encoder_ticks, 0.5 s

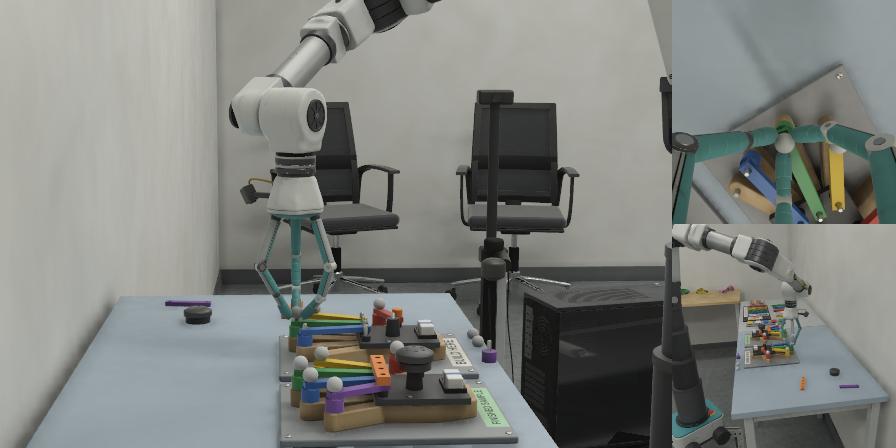R joints 56 68 -87 87 -102 61 28, 441 -406 72, 0 0 -100, -99 10 0, 15, tips 0 -13 199, 12 7 198, -13 7 198. Torso joints 531. Base. Camera 1352 867 458, -60 -78 -16, -79 61 0
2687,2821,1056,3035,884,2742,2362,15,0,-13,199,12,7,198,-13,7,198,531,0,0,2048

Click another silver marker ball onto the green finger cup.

2685,2818,1056,3033,884,2740,2362,20,0,-16,198,14,8,199,-15,8,199,531,0,0,2048
